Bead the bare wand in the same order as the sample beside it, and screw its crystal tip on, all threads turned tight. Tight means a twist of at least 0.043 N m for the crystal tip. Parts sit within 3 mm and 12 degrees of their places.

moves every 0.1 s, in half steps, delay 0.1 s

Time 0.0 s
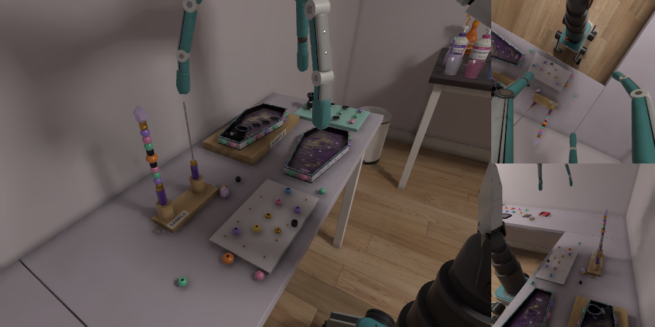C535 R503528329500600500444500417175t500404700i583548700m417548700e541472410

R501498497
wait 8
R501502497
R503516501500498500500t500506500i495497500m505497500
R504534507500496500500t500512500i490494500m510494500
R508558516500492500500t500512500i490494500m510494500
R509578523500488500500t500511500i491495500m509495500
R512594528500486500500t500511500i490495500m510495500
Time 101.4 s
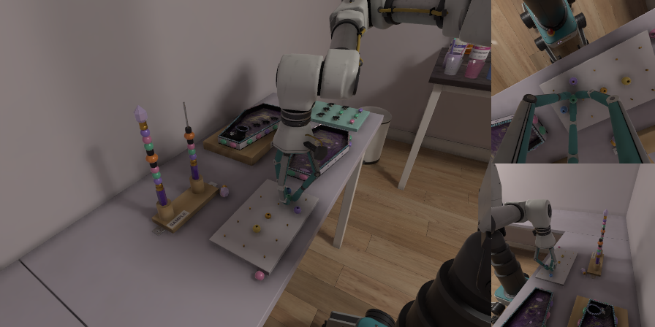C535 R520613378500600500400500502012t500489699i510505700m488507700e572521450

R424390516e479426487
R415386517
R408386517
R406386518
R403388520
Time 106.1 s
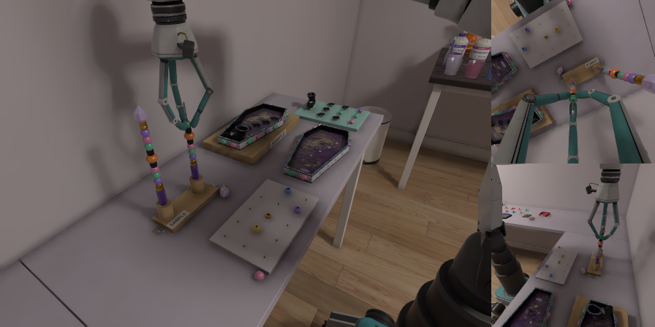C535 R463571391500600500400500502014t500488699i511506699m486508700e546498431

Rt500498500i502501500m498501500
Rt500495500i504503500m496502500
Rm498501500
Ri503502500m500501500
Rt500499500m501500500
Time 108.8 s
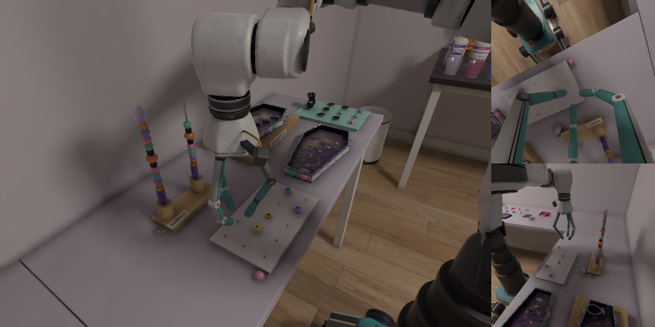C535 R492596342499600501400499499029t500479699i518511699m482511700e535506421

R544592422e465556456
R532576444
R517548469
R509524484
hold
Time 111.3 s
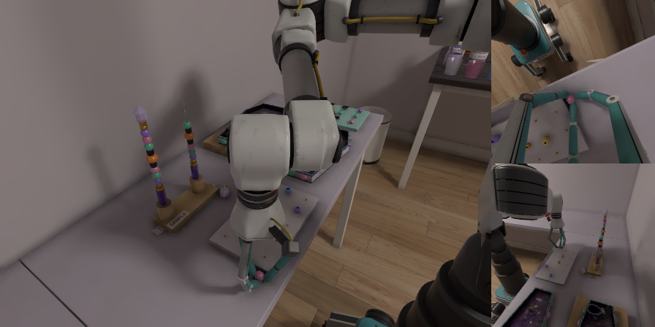C535 R500620328500600500400500498015t500484700i509506699m487508700e528521411

R501484497500508500500i494496497
R500466500500516500500t500507498m509493497
R496452512500528500500t500506498i497499499m507492497
R492446527500538500500t500505498i499500500m505493497
R488456547500546500500
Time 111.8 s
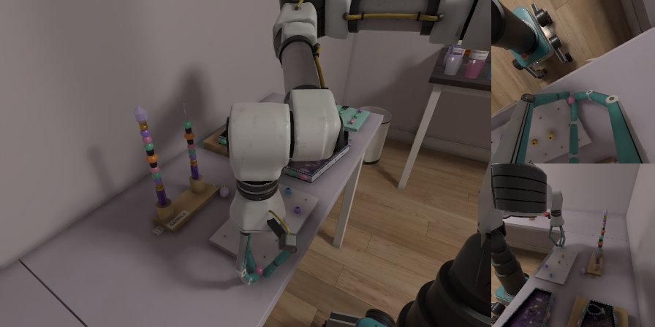C535 R500615329500600500400500507011t500486699i507504698m489508699e528519412

R483470557500550500500i498500500e529480543
R484496559502550499500t500505499m505492498
R486518551502548499500
R490534536502540499500
R494536519500530500500t500504499m504495498
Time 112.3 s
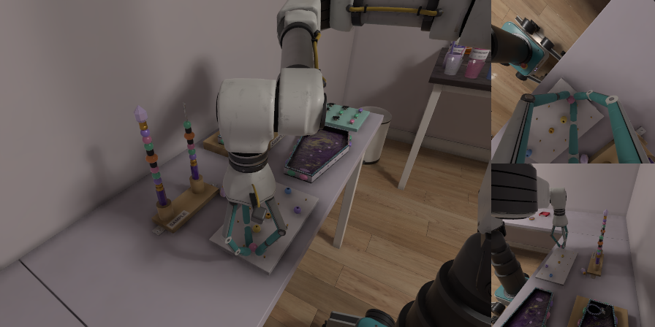C535 R497613339500600500408500539011t500486699i507504698m488508700e533517419

R497526507t500501500i499500500m502498500
Rt500499500i501500500m500501500
Rt500499500i502501500m499501500
Rt500498499m498501499
Rt500498500i503502500m497501500
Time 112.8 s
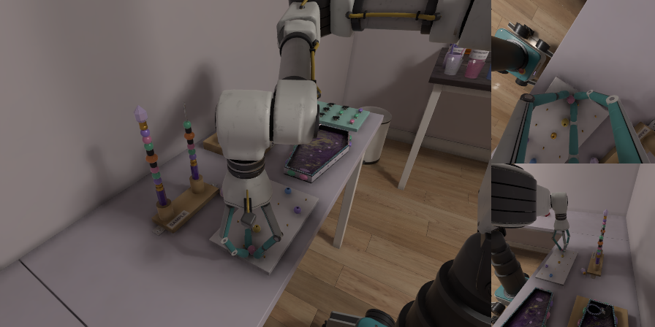C535 R496617341500600500412500548014t500484700i508505698m488509700e534520421

Rt500495500i506504500m495502500
Rt500497500i507504501m497501500
Ri506503501m497501500
hold
Ri502501500m499500500
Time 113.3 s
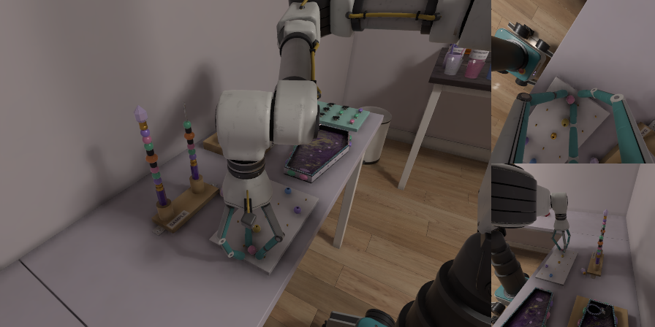C535 R496617341500600500412500548026t500480699i516509699m483510699e534520421

hold
R502496499501502502500
R502486499499504506500
R503472501496506512500
R507460503490510521500
R513454508485514532500m500499500
R525462512481516537500t500504499i495497498m506496498
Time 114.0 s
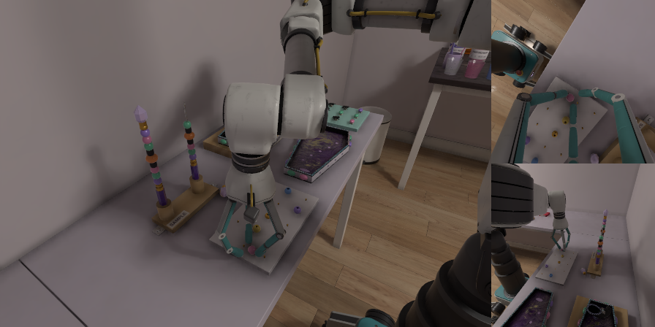C535 R496615341497600499413497550027t500480699i517510699m483510699e536519423

R535474512480516538500t500501500i499500500m501499500
R531494506483514531500t500503499i496498499m504498499e567536559
R517508500487510521500t500499501i502501501m498502501
R507510496493506512500
R501508494
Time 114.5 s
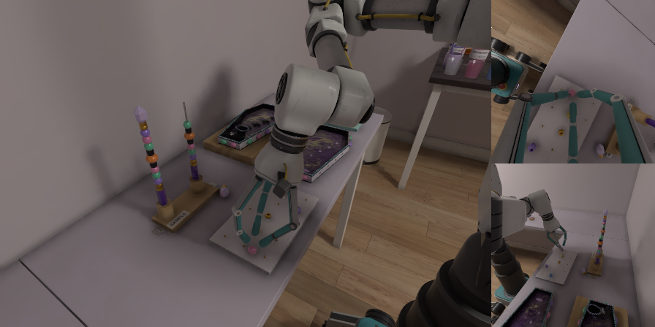C535 R499610343472595488421485560020t500483699i514508698m486508699e549523436

hold
R501500497m499500500
hold
hold
R500500500498492501500m501499500
R501502502498482501500
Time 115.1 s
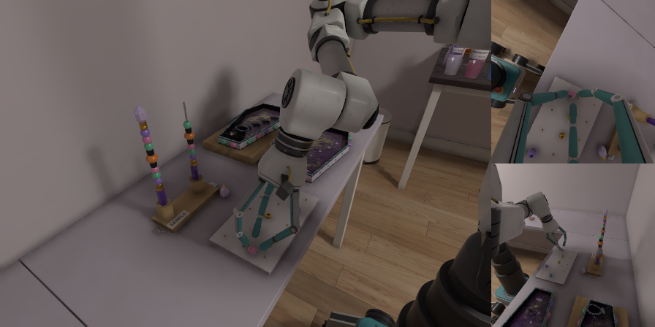C535 R499611343470595487422484561025t500481700i516509699m484510699e550525436

R501504504497472502500
R499506506496468505500
R498512504498472504500
R496518501498480504500
R494524495
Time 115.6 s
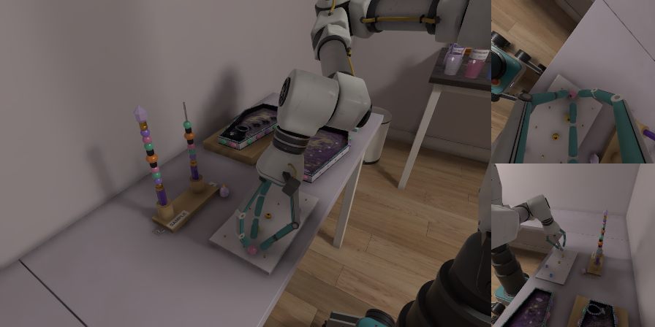C535 R499612343471594480413483547024t500481700i516509699m485509699e554525440

R492528491
R494522492
hold
hold
Rt500503500i499499500m502499500
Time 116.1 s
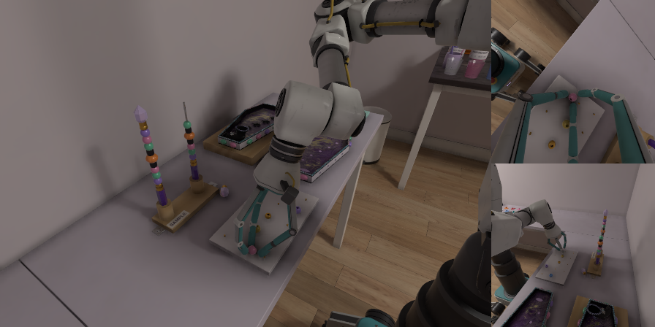C535 R498616343471593479412483544023t500482699i516509699m485509699e554528439

Rt500505500i497498500m504498500
hold
Rt500505500i497498500m504498500
R499500498t500505500i497498500m504498500
Rt500501500i497498501m500499500
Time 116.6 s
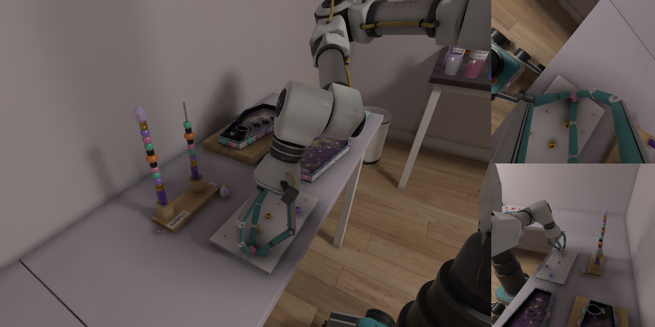C535 R498616342471593479412483544016t500486700i513507699m488507699e554528439

Rt500502499i499499500m502498499
Rt500505498i495497498m506496498
R499500498502500499500
R498498497506500491500i495498498m505497498
R494496495512500485500e459460472
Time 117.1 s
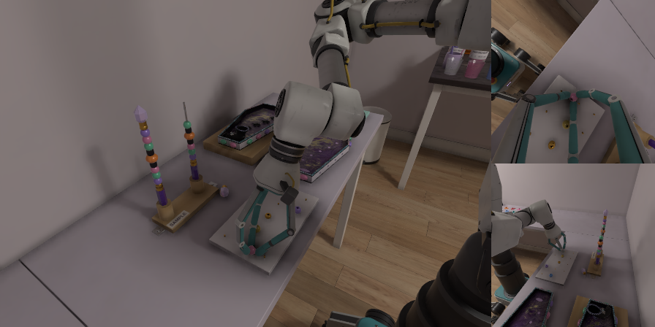C535 R498616343471594479412483544013t500487699i512507699m490507700e554528439

R490494492519500475500
R489494491524500467500
R488494489527500462500
R489496488528500459500
R489496488530500458500
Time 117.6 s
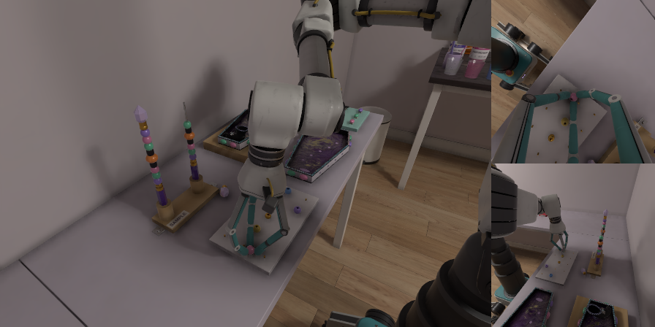C535 R497616342489599492410494543013t500487699i512507699m490507699e542519430

R490496490530500458500
R490498490530500458500
R490500490531500460500
R489502488531500460500
R492502488529500461500
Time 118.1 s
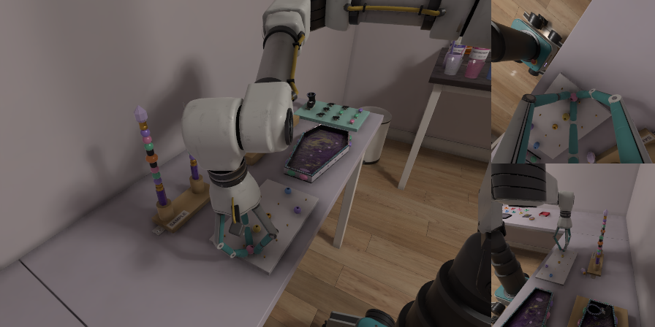C535 R497616342517598512410510543013t500488699i512507699m490507699e528514411

R493502490524500467500
R496502491519500475500t500503499i497497499m503497499e472514430
R498500494512500485500t500501500i499499500m501499500e483506454
R499500496t500499500i501500500m500501500
Rt500498500i502500500m499501500
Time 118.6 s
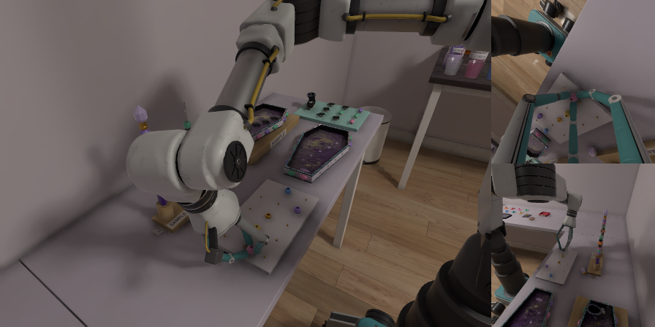C535 R496616342535590525413521545014t500487700i511508699m489507700e520517394

Rt500498500i503501500
Rt500498500m498501500
Rt500498500i505502501
Rt500498500
Ri506502501
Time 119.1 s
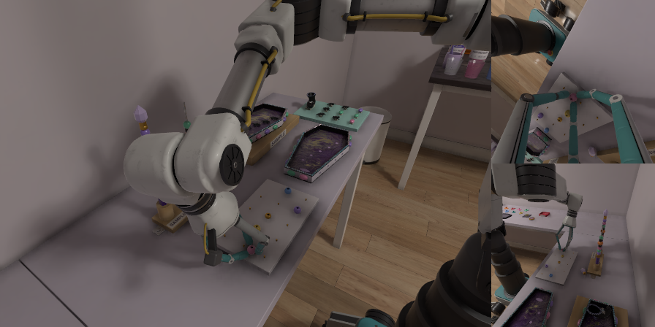C535 R497616342536590526414521546018t500484700i512508698m486509700e520517393

Ri507502502
Ri507503502
R501498497i507503502
R498494497t500499500i509504502m499501500
R497486495498500504500i509504502
R496478493494500509500i509504502
